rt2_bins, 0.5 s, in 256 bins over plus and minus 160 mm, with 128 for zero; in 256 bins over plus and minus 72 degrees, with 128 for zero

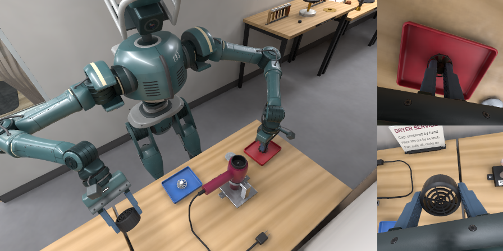R 471 -340 238, 64 10 -76, 14 -99 -2, 59. L 436 284 25, -1 0 -100, 13 -99 0, 13. Base. Camera 765 -289 812, -60 35 -72, 56 82 -7

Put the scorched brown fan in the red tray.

0 128 128 128 128 128 128 142 128 128 131 128 128 128 186 128 128 128
